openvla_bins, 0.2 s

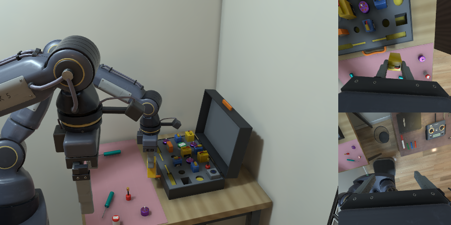R -140 124 641, 0 88 48, 12 47 -87, 110. L -62 167 1260, -1 88 47, 0 47 -88, 35. Base. Camera 1669, 0 -88 -47

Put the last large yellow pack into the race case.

128 128 128 128 128 128 255 168 130 125 128 106 116 63 128 128 128
